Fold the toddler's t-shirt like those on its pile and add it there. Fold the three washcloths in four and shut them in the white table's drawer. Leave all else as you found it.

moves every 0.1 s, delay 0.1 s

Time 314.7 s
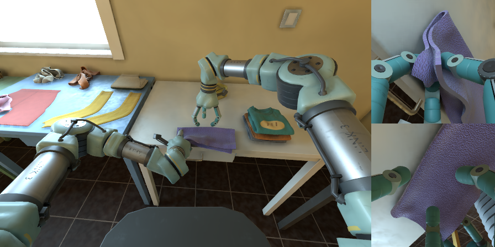C542 R520608375500600495499495400056t500464646i531518647m469518646e560536320 L495621358508550586505414550009t500515645i509494643m490493644e424574318 E500541

R468503499498505500500
R472506499498504500500
R476508499498503500500
R479507499498502500500
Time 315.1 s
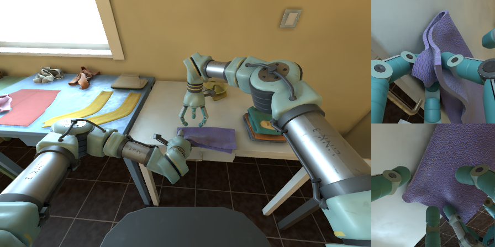C542 R508609375499600493493493401056t500464646i531518647m469518646e547539321 L495621358508550586505414550009t500515645i509494643m490493644e424574318 E500541

R484506498498502500500
R488504498
hold
R498500497
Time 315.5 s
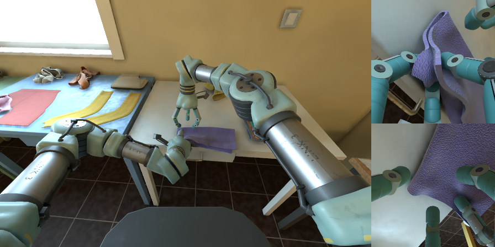C542 R501611375499599490490490401056t500464646i531518647m469518646e538544320 L495621358508550586505414550009t500515645i509494643m490493644e424574318 E500541

hold
hold
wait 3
R502499496
hold
